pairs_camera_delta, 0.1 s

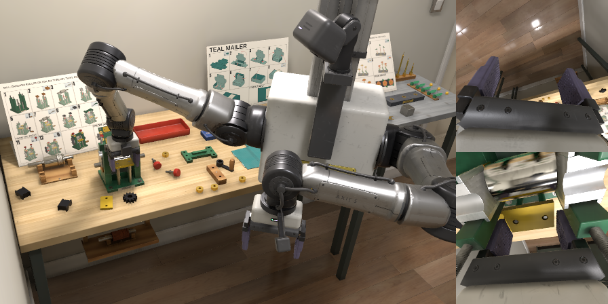R -351 39 1632, -6 84 54, 89 -20 41, 71. L 89 188 986, -7 84 54, -98 -15 11, 94. Base. Camera 1043, 7 -84 -54

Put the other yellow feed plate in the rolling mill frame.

R: position x=+0 y=-3 z=-2 grip=+7 | L: position x=+0 y=+0 z=+0 | base forward=+0 left=+0 turn_left=+0.0
